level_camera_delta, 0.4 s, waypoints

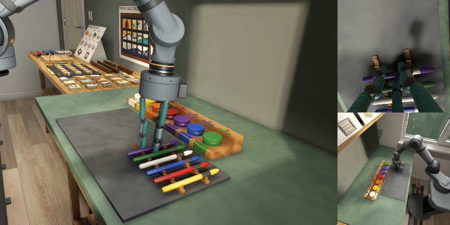R -30 329 637, -9 100 -5, 45 8 89, 30. Base. Camera 1158, 2 34 94, 100 -5 0

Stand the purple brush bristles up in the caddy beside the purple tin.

R500500500500500500470
